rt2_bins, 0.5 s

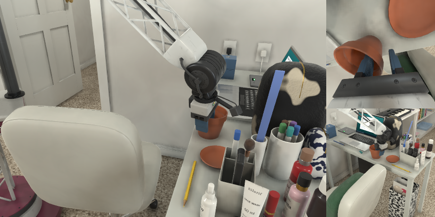R 745 715 66, -11 19 -97, 48 -85 -22, 40. Camera 1277 254 468, -77 44 -45, 49 87 1

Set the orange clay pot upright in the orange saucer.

0 128 128 128 128 128 128 254
